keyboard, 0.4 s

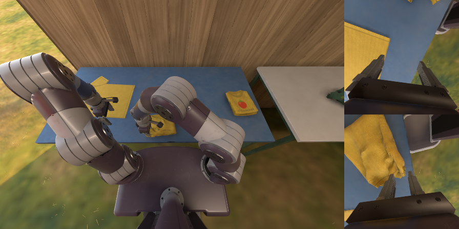R -144 657 265, 0 100 0, -7 0 -100, 36. L -378 611 339, 0 100 0, 10 0 -99, 90. Base. Head 0 60. Camera 750, 0 87 50, 100 0 0

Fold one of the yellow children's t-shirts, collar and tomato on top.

R> d28 r19 w14 e13 z6
